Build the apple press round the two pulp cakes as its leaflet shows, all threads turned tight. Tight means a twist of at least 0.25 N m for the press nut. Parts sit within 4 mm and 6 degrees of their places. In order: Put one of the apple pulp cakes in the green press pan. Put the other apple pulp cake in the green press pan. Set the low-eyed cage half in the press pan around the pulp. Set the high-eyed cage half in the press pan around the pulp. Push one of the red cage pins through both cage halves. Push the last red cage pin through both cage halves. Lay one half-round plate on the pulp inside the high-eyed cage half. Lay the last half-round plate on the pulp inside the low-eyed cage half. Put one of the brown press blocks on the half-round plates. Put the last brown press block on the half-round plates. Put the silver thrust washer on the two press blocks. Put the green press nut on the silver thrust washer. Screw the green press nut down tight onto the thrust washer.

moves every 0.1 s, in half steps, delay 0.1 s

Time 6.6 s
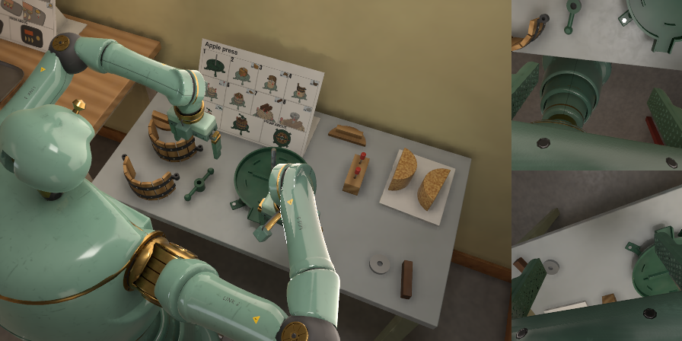C557 R519729359500600500413500549110e521663287 L463733424500600500587500451110e395675449

hold
R498500499
R495500502501502503500
R488500506504506506500e501502498
R482502509506512510500e499502497 L498498499
R473502514508516515500e501504498
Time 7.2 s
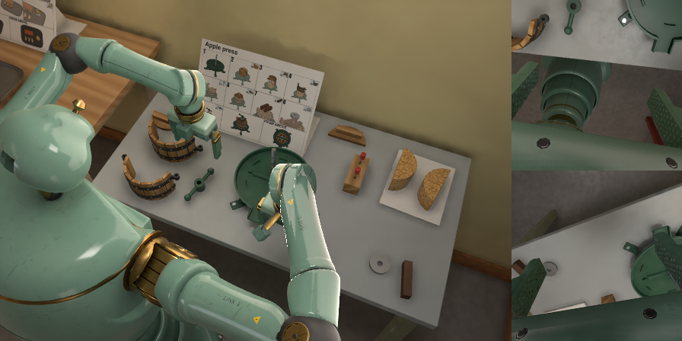C557 R517729360497600502415496552110e521664287 L463733424500600500587500451110e395675449

R465502517510520520500e502508496
R459500520510524525500e502508496
R454496527510530529500e504510497
R449492533512536535500e504512495
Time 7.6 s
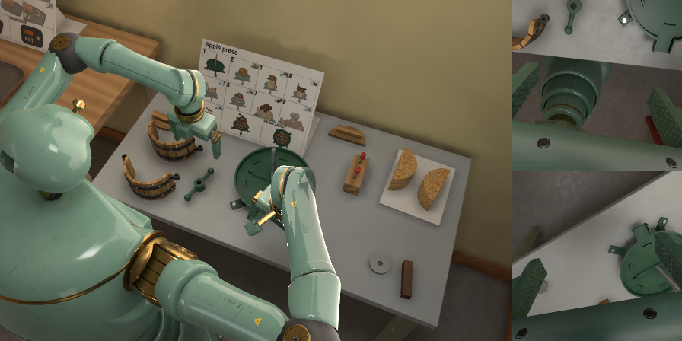C557 R509729365482598511427479565110e522665287 L463733424500600500587500451110e395675449

R444486538511540541500e504514491
R443478541511546547500e503514493
R442470548508552553500e503516493
R444460553505558560500e505518494
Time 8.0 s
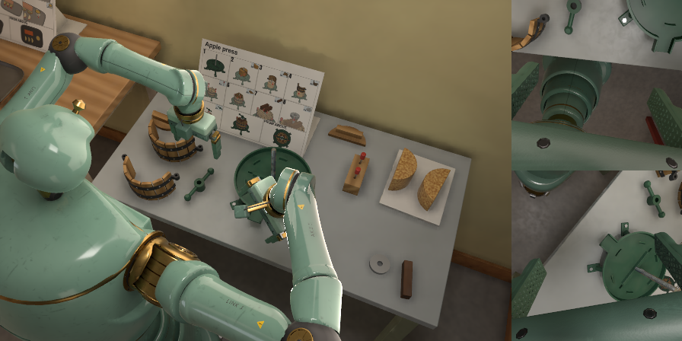C557 R497726373458587528462455581110e522668286 L463733424500600500587500451110e395675449

R451450556501562567500e505520494
R461442559499564572500e505520494
R473436560493568579500e505522494
R488432563487570587500e505522494
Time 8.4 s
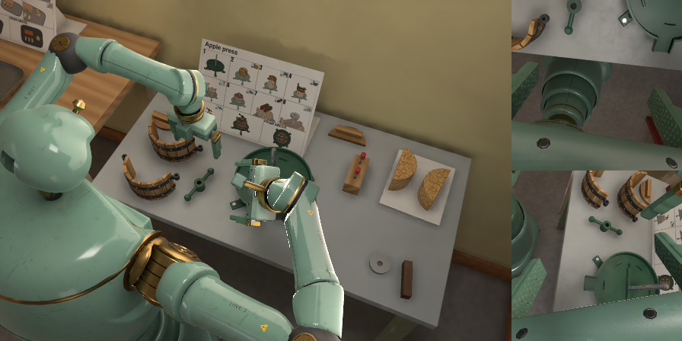C557 R488714386440560553528454584110e524672285 L463733424500600500587500451110e395675449

R505432564483570596500e506524496
R523438562478570602500e508526497
R541448557471570606500e508526497
R557462552469568611500
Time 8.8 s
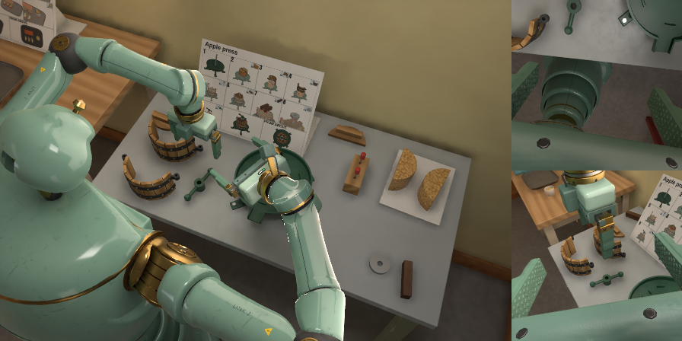C557 R491701400444527579583510555110e525677284 L463733424500600500587500451110e395675449

R572476548467568615500
R587490541465570614500
R598502531468572613500
R602518518470572610500
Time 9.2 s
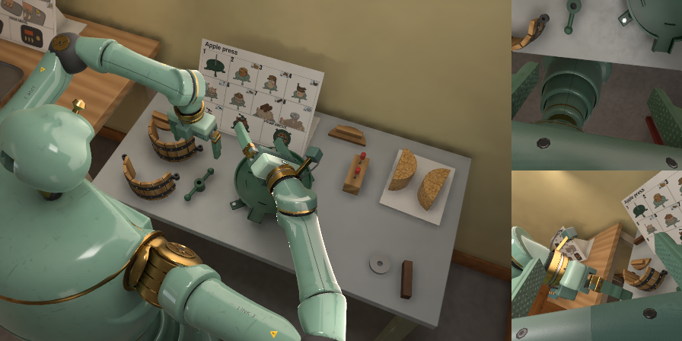C557 R508697409476513596555583503110e526681284 L463733424500600500587500451110e395675449

R598536505469572607500
R584554491467572606500
R565568476468570604500
R545578462466568599500e505516503
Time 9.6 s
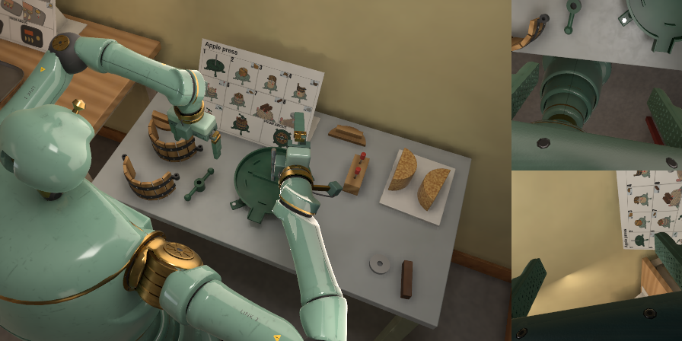C557 R527707409511532594470591473110e528685285 L463733424500600500587500451110e395675449

R524584449462566593500e507522503
R504582440461564586500e506518510
R493570437460560574500e508518511
R485552435462554562500e508518511
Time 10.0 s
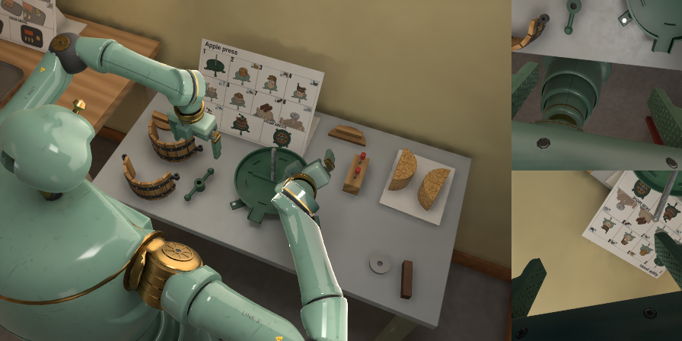C557 R531724397520566572410542486110e529689286 L463733424500600500587500451110e395675449

R481536433462550551500e508518511
R478526434462546542500
R476518435463540536500
R474510439466534530500
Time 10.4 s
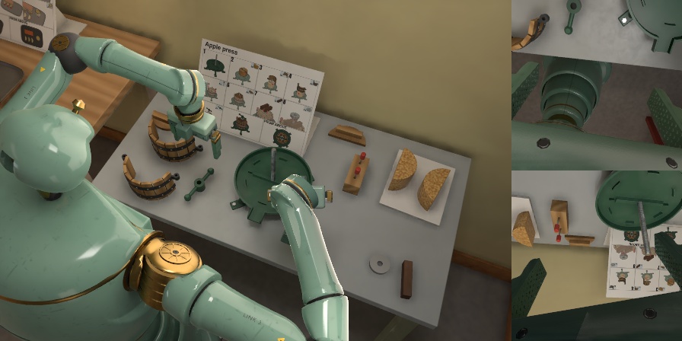C557 R527732383513588545401506515110e530691287 L463733424500600500587500451110e395675449

R475504441466530524500e509514513
R479498446469526518500e509516513
R484494450473520516500e507512512
R486492456475516510500
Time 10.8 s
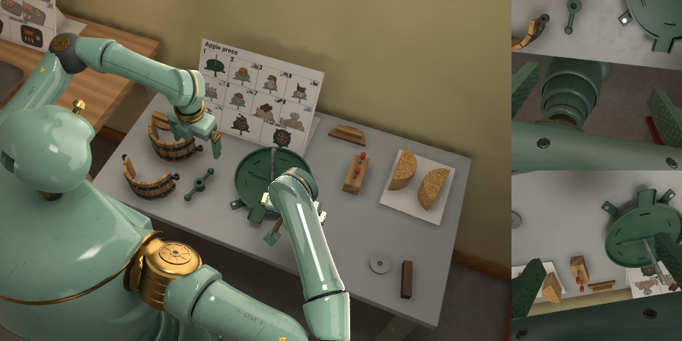C557 R522732371504598522407496536110e531693289 L463733424500600500587500451110e395675449

R488492461479514508500
R491492467482512505500
R495490473485510504500
R497490479486506502500
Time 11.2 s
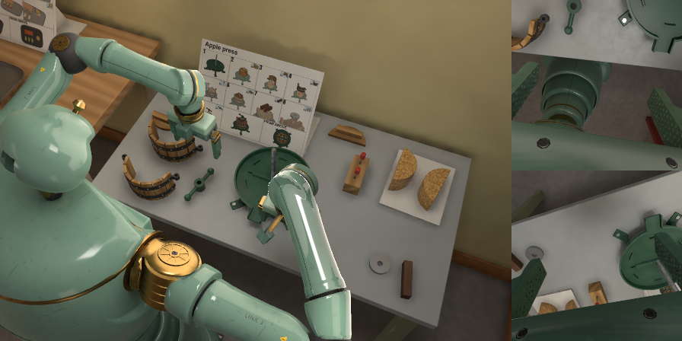C557 R519730363500600507411497546110e532693290 L463733424500600500587500451110e395675449

R497492483489504499500
R497496488494504499500
R498496490496502500500
hold
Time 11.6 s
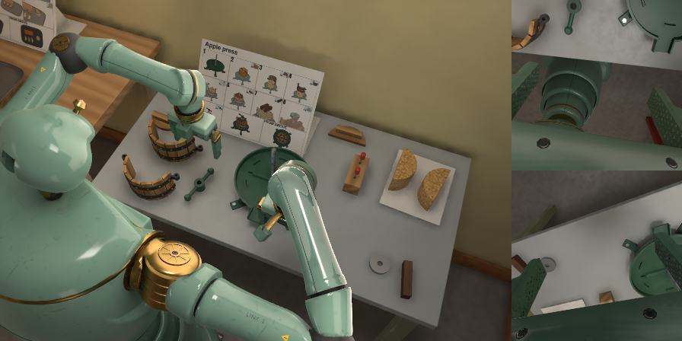C557 R519729360500600501413500549110e532694291 L463733424500600500587500451110e395675449

hold
hold
B502497502
B505490506
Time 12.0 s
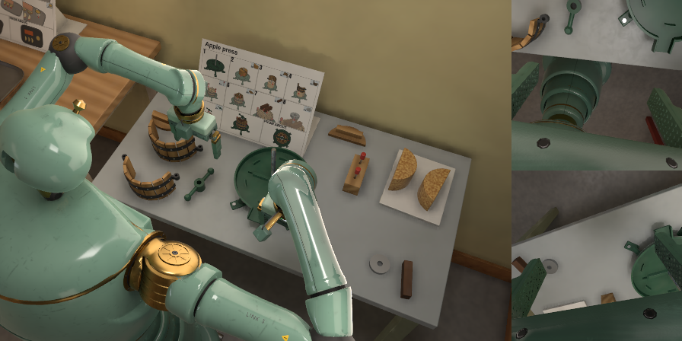C557 R519729360500600500413500549110e533694292 L463733424500600500587500451110e395675449

B509482512
B514474517
B518467522
B522461527
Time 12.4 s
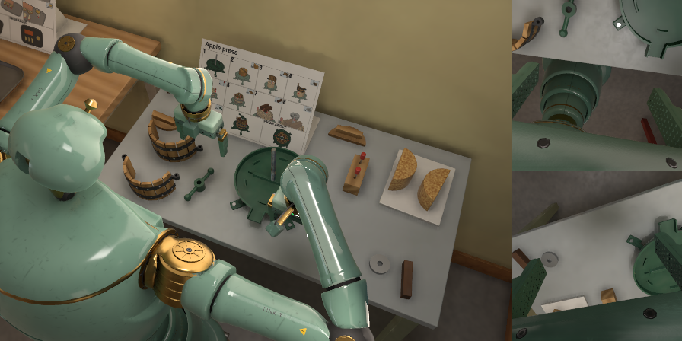C557 R528728364500600500411500545110e548694298 L470733426500600500589500455110e402675449

B525456530
B527452532
B528450534
B529449534
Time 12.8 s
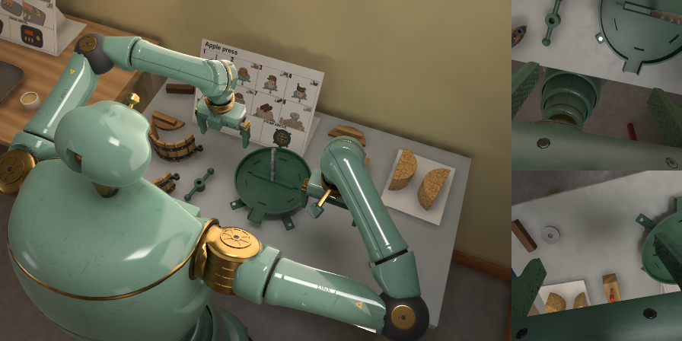C557 R549729377500600500407500537110e575694313 L484733432500600500593500463110e415675449

B529449533
L500500500 B527452532
B524456530
B522461526
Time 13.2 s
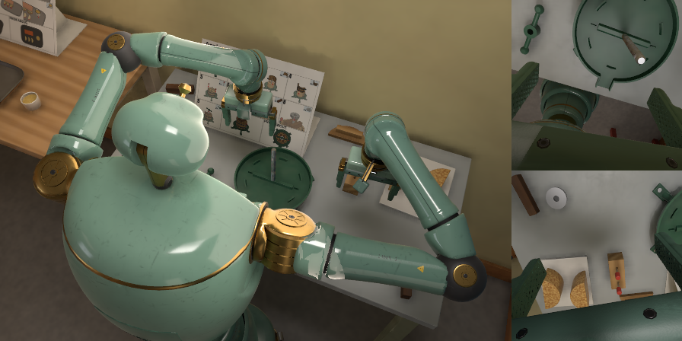C557 R570729392500600500404500527110e601694331 L500733441500600500596500473110e429675450

B518467522
B514474517
B510482512
B505491506
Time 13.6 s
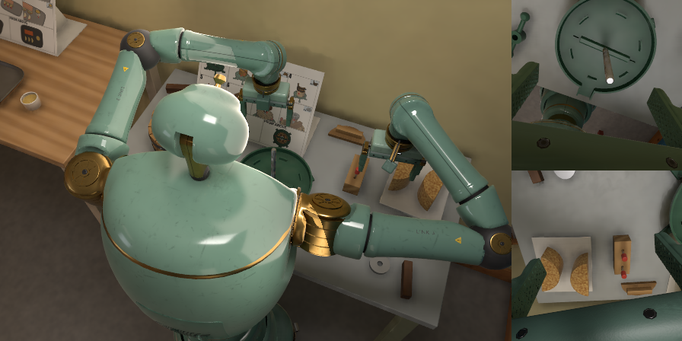C557 R581729402500600500402500521110e615694342 L509733447500600500598500479110e436675451

hold
hold
hold
hold
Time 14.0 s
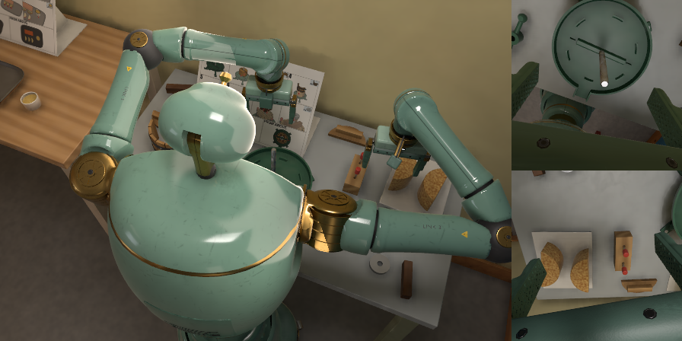C557 R582728403500600500402500521110e615694342 L509733447500600500598500480110e437675451

hold
hold
R500500500500496500460 L494502499500498500460
R514514509500478500460 L473514505500488500460
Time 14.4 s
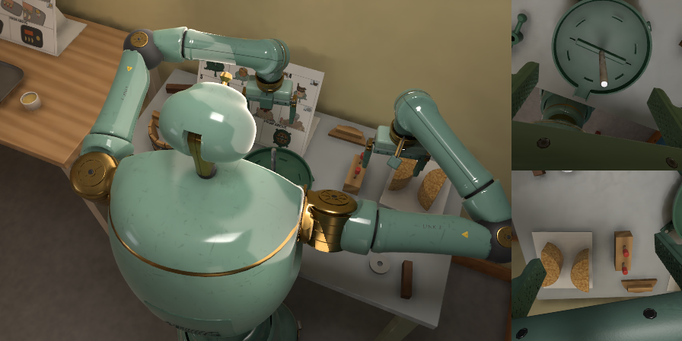C557 R582729403500600500402500520109e615694342 L509733447500600500598500480110e436675452

R531530519500456500470 L448528511500474500460
R543542527501438498500 L422542516500462500461
R549550532501426498500 L405550519500454500500
R554552535501418498500 L397554520500450500500
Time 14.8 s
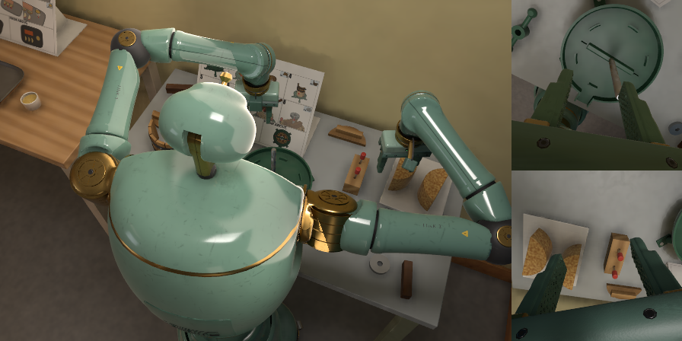C557 R589736408500600500401500484066e615694342 L496740450500600500600500502033e421677454

R556554536501418498500e500508504 L397554520499450502500e405522499
R556554536501418498500e502516514 L398554518499450502500e408526494
R554554535503418499500 L397554520499450502500e409524486
R554554535503418499500 L397554520499450502500e409530481
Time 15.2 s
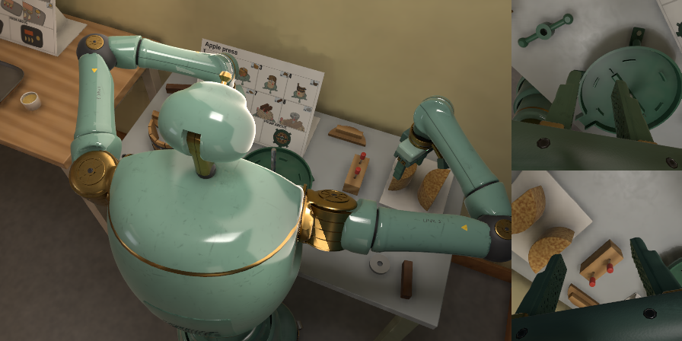C557 R601748416499600499430499429066e616698345 L474752455500600500592500540033e400682453

R554554535502418496500 L397554520500450500500e413528474
R554554535502418496500 L396554519502450501500e414530468
R554552535501418498500 L398554518501450503500e420530464
R556554536502418496500 L399554516499450502500
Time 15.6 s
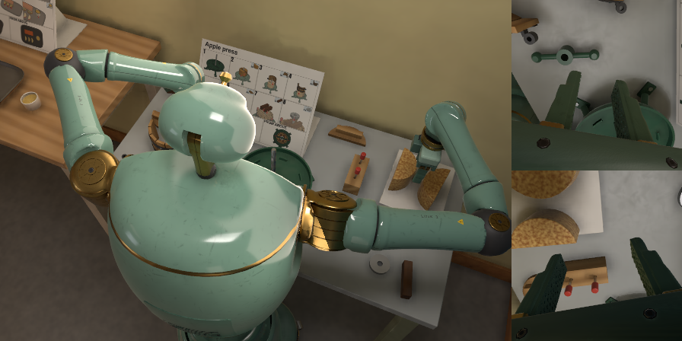C557 R613760423499600499484499401066e616705352 L451765460501600500570499572033e381689446

R556554536503420495500 L405550519499454502500
R556552536506422483500e496524522 L422540514499464502500
R557548538514426471500 L447528510502474501500
R557544538520428467500 L473514505502486501500
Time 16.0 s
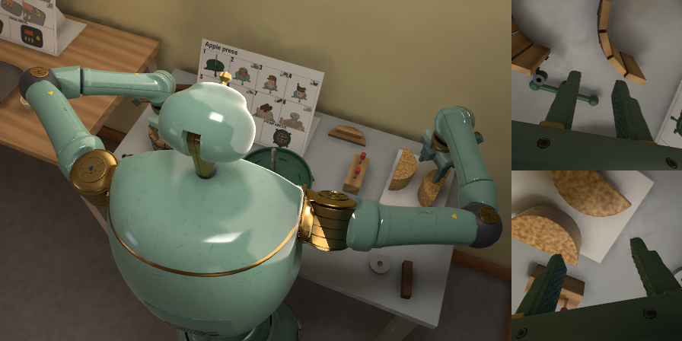C557 R626772431506600503543500410066e615711357 L433775464500600499544500590033e369694438

R552544536524430469500
R541534531523444475500
R528522525519460484500
R514508513511478492500
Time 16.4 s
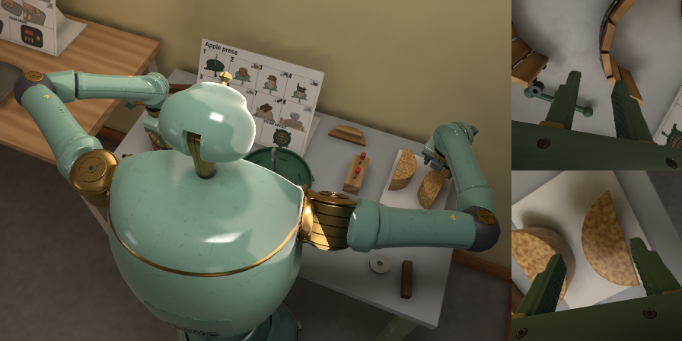C557 R636781438519595524579500439066e615712355 L431776465500600500540500591033e369694438

R505500504
hold
R500500500502500501500
hold
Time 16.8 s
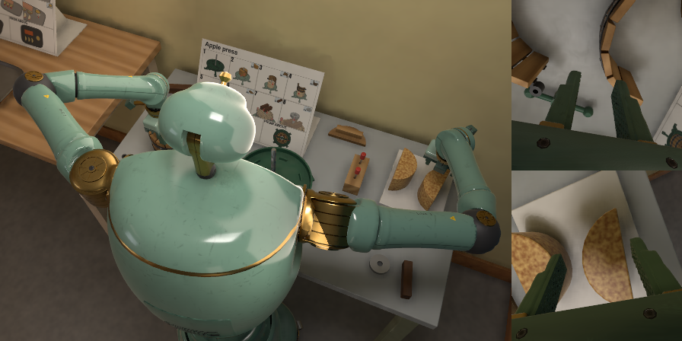C557 R637782439519594528583500444066e615712354 L431776465500600500541500591033e369694438

hold
R492512485
R483526474
R483532474
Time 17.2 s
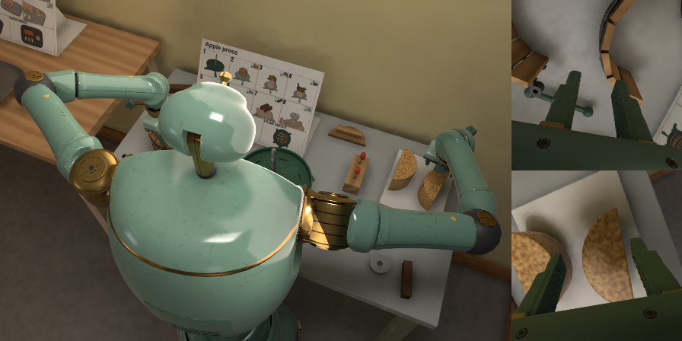C557 R636784437519594528583500444066e615711352 L431776465500600500541500591033e369694438

R489532481
R494526490
R497520496
R500524500
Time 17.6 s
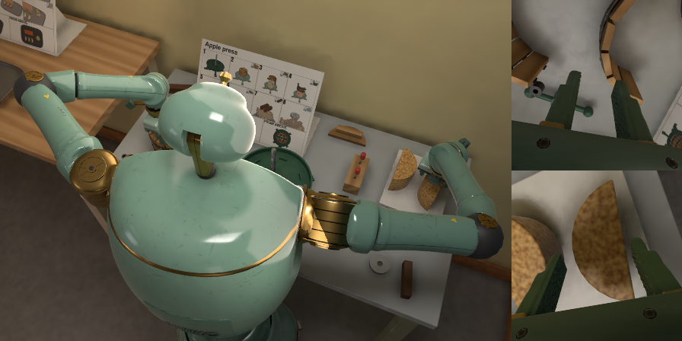C557 R634790434519594528583500444066e615712352 L431776465500600500541500591033e369694438

R500530500
R500532500
R500528500
R500516500
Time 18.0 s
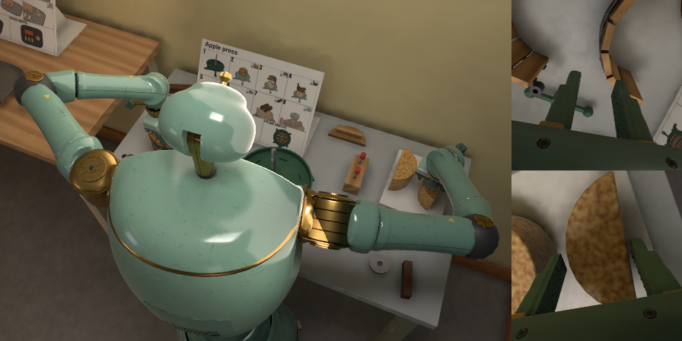C557 R634797434519594528583500444066e614716353 L431776465500600500541500591033e369694438

hold
hold
hold
hold
R498498499500500500497
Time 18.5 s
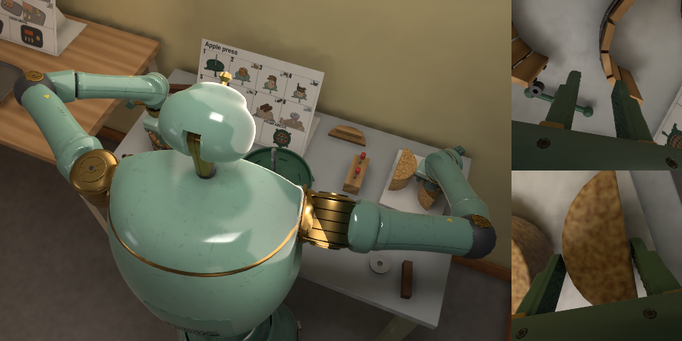C557 R634798434519594528583500444066e614716353 L431776465500600500541500591033e369694438

hold
R501498498500500500497
hold
R500500500500500500497
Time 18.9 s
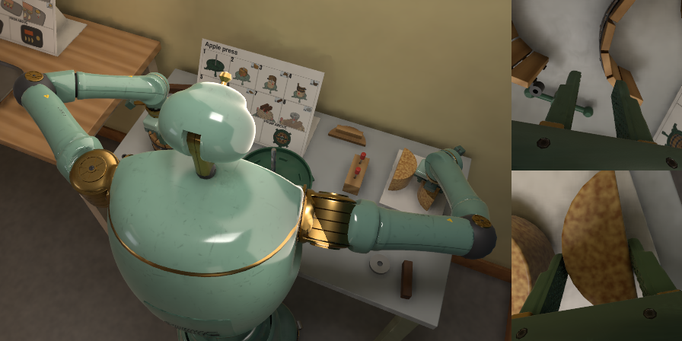C557 R634798434519594528583500444060e614716353 L431776465500600500541500591033e369694438

hold
R498500499500500500497
hold
R500500500500500500497
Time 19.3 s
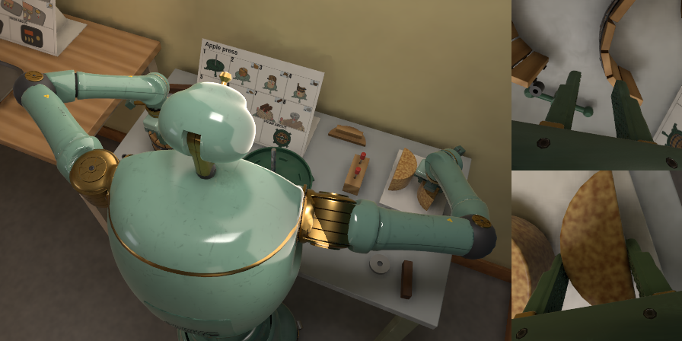C557 R634798434519594528583500444055e614716353 L431776465500600500541500591033e369694438

hold
R500500500500500500497
R500500500500500500497
R500500500500500500497
R500498500500500500497
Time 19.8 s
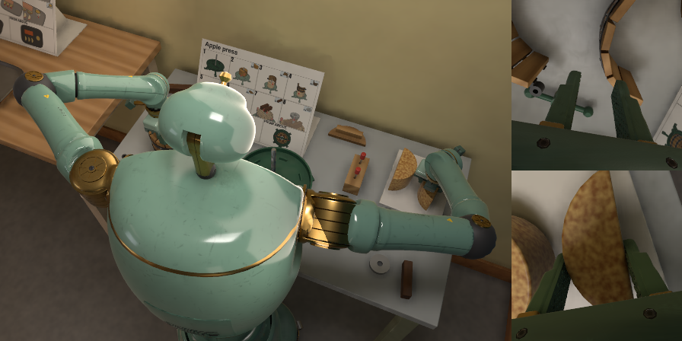C557 R634798434519594528583500444051e614716353 L431776465500600500541500591033e369694438

R500498500500500500497
R500498500500500500497
R500500500500500500497
R500500500500500500497
R498500499500500500497
R498500499500500500497
R501500498500500500497
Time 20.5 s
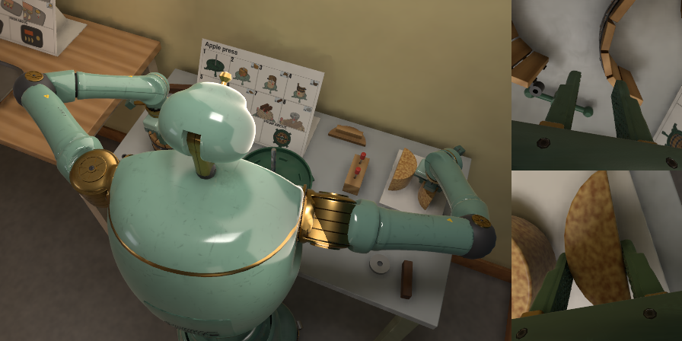C557 R634798434519594528583500444047e614716353 L431776465500600500541500591033e369694438

R501500498500500500497
R501500498500500500497
hold
R500500500500500500497
hold
R500500500500500500497
hold
R500500500500500500497
R501498498
R501490498
R498478499500500500497
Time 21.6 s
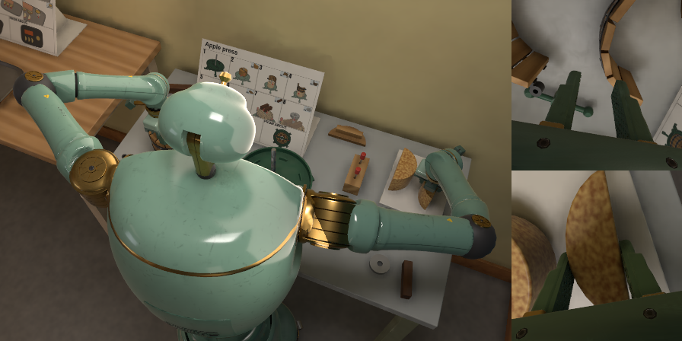C557 R634798434519594528583500444045e614716353 L431776465500600500541500591033e369694438

R499462502
R500448500
R496430498501502498497
R488420501500504500500
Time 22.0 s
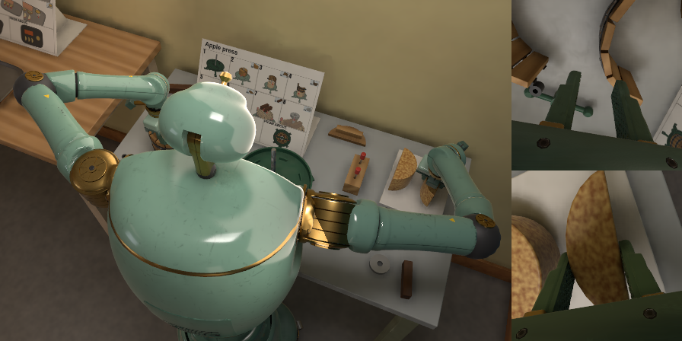C557 R634789434519594528582500443045e615710351 L431776465500600500541500591033e369694438

R463420507500512500497
R435426511502520501500
R413440516502528501500
R400454519500532500500
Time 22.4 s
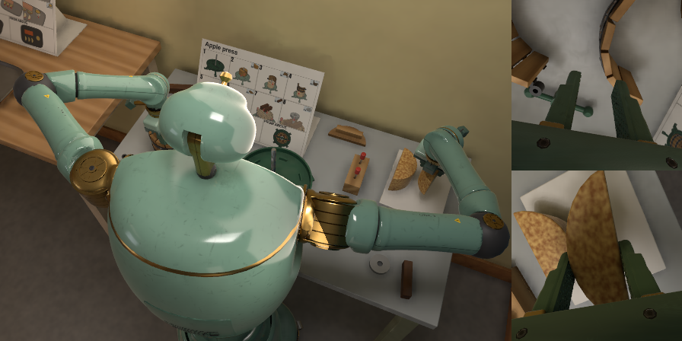C557 R624773436522594526575500434044e616708351 L431776465500600500541500591033e369694438

R393464520500534500500
R390470521499534502500
R389476520499536502500
R387478519500536500500
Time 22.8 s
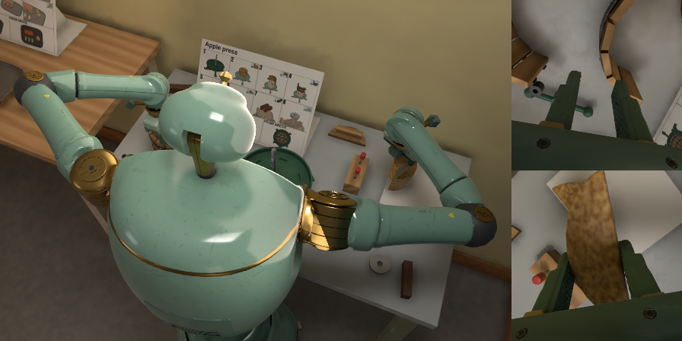C557 R601766440528594519556500417044e613717366 L431776465500600500541500591033e369694438

R386482521502534501500
R386486521502534501500
R387492519500536500500
R384494520500536500500
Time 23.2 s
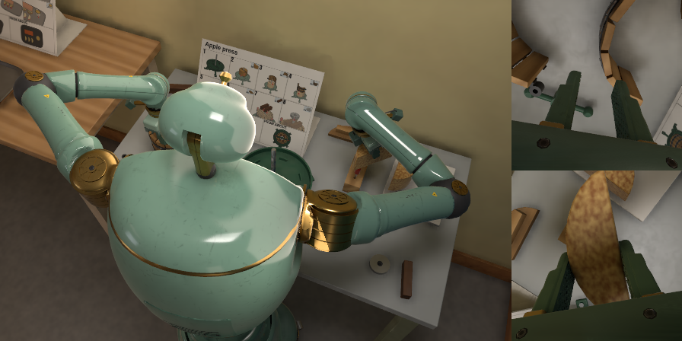C557 R577763444532594511532500405045e605720388 L431776465500600500541500591033e369694438

R384500520500536500500
R387504519500536500500
R388508517500536500500
R388512517502534501500
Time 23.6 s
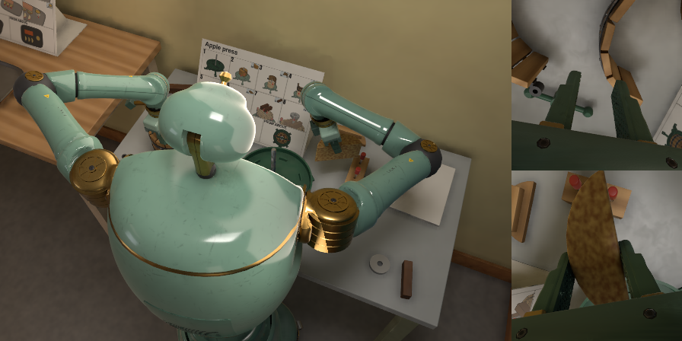C557 R552764449534594501504500400044e591713410 L431776465500600500541500591033e369694438

R388514517502534501500
R390516516502534501500e406496562
R390522516502534501500e403508551
R396530514501532503500
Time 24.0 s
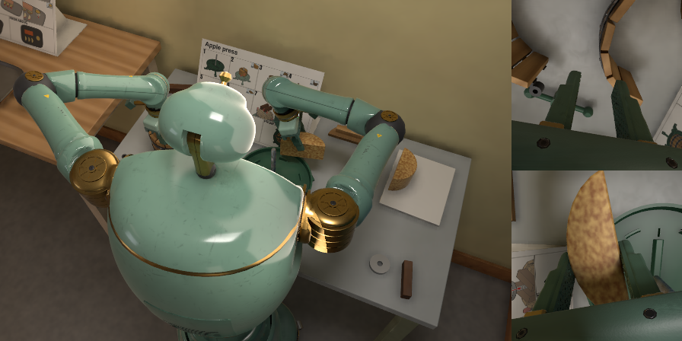C557 R528768453534594493478500402044e570712424 L431776465500600500541500591033e369695438

R421534511501524503497
R451536505501514503500
R479522503500506500500
R496506500500502500497
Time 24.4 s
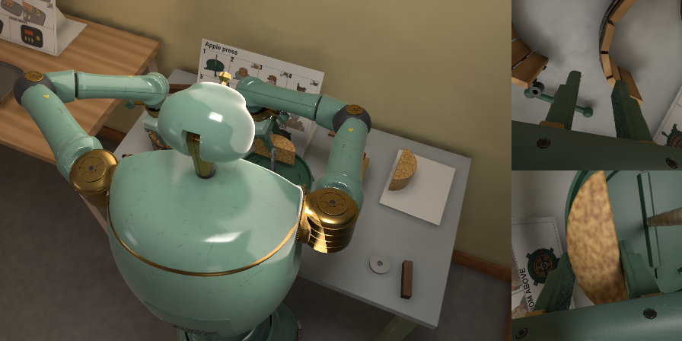C557 R513776456532594487462500407044e558716428 L431776465500600500541500591033e369695438

hold
hold
R498498499
hold
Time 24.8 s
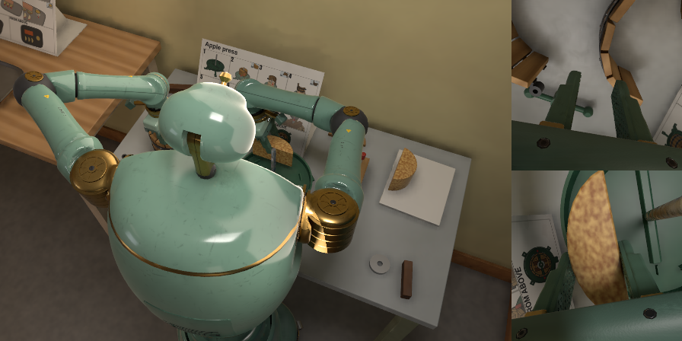C557 R513776456532594487462500407043e558716428 L431776465500600500541500591033e369695438

hold
hold
R501496498500500500497
R502498496
R507500481
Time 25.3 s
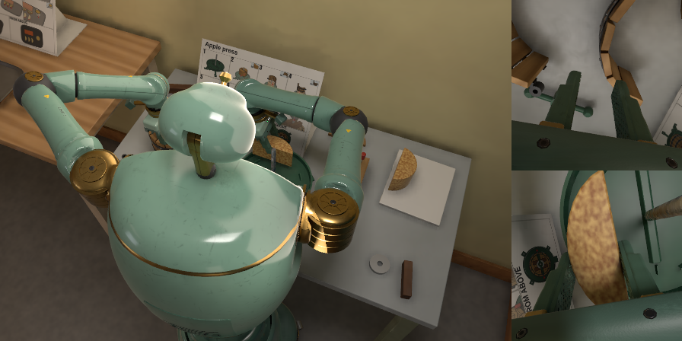C557 R513776456532594487462500407043e558716428 L431776465500600500541500591033e369695438

R509502467500502500500
R509502467
R508504475
R504510487
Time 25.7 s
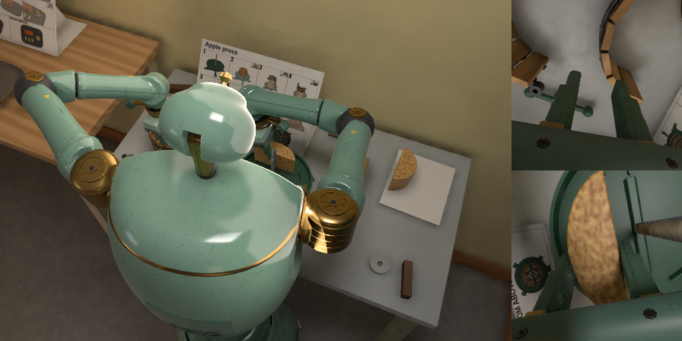C557 R515777449531594487461500408043e563716426 L431776465500600500541500591033e369695438

R500512496
R498514499
R498516499e498522495
R501514498e498520495
